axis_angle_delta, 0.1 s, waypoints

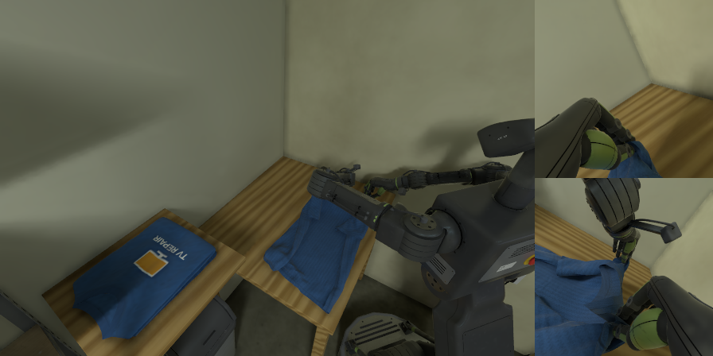R 489 -4 929, 18 28 -94, 81 51 30, 1, tips 14 37 125, 21 52 126, 4 54 126, -12 47 122, -28 49 109. L 672 148 929, 43 -4 -90, -83 -41 -38, 0, tips 14 -40 125, 22 -52 126, 5 -50 125, -13 -47 121, -28 -49 109. Base. Camera -266 685 1745, 77 -20 -60, -27 -96 -2

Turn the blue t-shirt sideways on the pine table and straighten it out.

right position: 1.9 -2.6 -2.8; rotation: -0.55 0.71 -0.43 3.2; gripper: 0.0; thumb: 0.4 3.5 -1.7; index: -0.2 -2.0 -0.9; middle: 0.1 -1.0 -0.5; ring: 0.0 0.1 0.0; little: 0.0 0.0 0.0
left position: 1.9 -2.6 -2.8; rotation: -0.23 -0.50 0.83 3.0; thumb: 0.5 -3.2 -1.5; index: -0.4 2.0 -0.9; middle: 0.0 0.8 -0.4; ring: 0.0 0.0 0.0; little: 0.0 0.0 0.0
base: 0.0 0.0 0.0
